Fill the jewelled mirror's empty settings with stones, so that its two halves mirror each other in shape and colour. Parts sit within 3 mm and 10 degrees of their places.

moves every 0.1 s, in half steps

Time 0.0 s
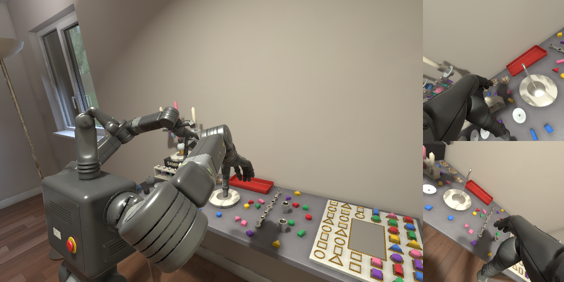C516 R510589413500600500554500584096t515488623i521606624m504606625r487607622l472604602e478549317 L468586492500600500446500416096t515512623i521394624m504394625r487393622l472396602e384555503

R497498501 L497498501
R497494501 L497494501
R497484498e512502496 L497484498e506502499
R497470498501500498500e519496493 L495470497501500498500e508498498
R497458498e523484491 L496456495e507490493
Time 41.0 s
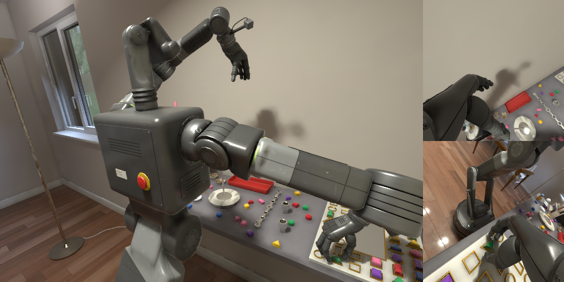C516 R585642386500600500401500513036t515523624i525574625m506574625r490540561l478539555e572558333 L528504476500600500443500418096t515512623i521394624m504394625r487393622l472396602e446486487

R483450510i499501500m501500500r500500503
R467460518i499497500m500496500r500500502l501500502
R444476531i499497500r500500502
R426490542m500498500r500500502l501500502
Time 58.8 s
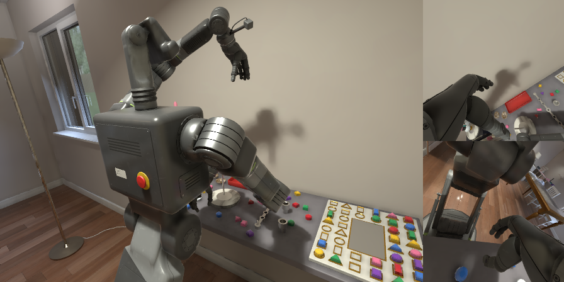C516 R475634456500600500415500448047t515516624i524577625m506577625r490540566l479539560e540597409 L527504477500600500443500418096t515512623i521394624m504394625r487393622l472396602e446486486

R412510587500492500500
R418516589502494501500e427460590
R428524586502494501500e438442589
R449532572e454438575
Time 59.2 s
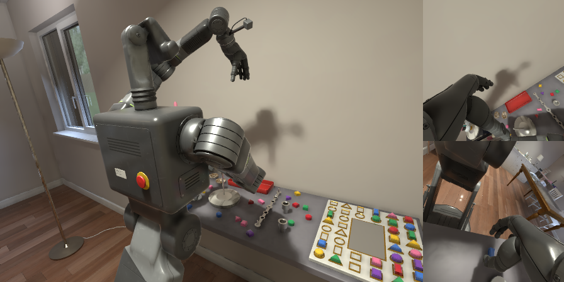C516 R459638473500600499417500444047t515516624i524577625m506577625r490540566l479539560e525590428 L527504477500600500443500418096t515512623i521394624m504394625r487393622l472396602e446486486

R470538550503498500500e463454550
R488526526e482476524
Re494492508
R501500498
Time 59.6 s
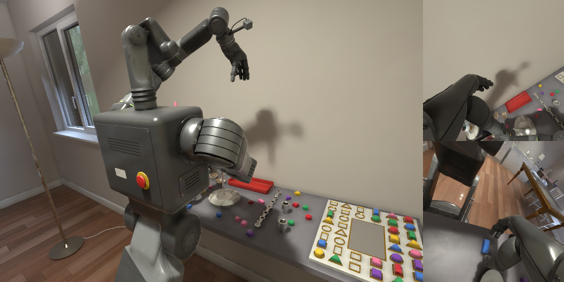C516 R457642478501600500418500443047t515516624i524577625m506577625r490540566l479539560e520584435 L527504477500600500443500418096t515512623i521394624m504394625r487393622l472396602e446486486

hold
hold
hold
hold
R502498497
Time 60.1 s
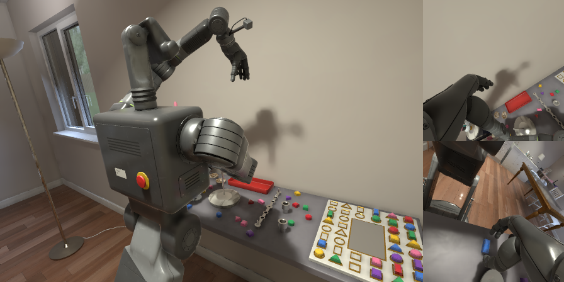C516 R457642478500600500418500443047t515516624i524577625m506577625r490540566l479539560e520584434 L527504477500600500443500418096t515512623i521394624m504394625r487393622l472396602e446486486

hold
hold
hold
R500510497499498502500
R500520497
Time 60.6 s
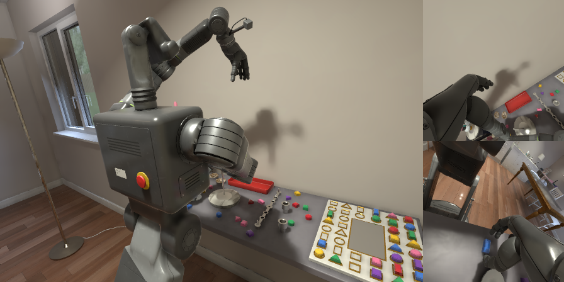C516 R457643478500600500418500443047t515516624i524577625m506577625r490540566l479539560e520585434 L527504477500600500443500418096t515512623i521394624m504394625r487393622l472396602e446486486

R500524497
R498518499502498501500
R498510499
hold
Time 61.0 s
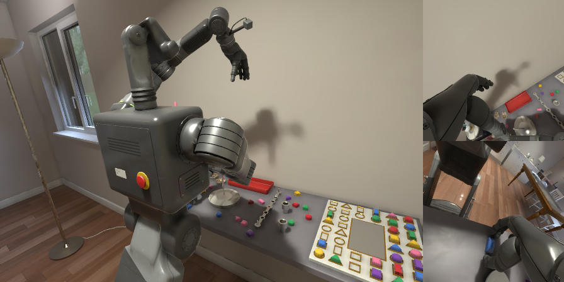C516 R457647478499600500419499442047t515516624i524577625m506577625r490540566l479539560e518586434 L527504477500600500443500418096t515512623i521394624m504394625r487393622l472396602e446486486

hold
R500498497501500498500t500503500i500497500m500497500
R500500497t500505500i500495500m500495500
Rt500505500i500495500m500495500
Rt500505500i500495500m500495500
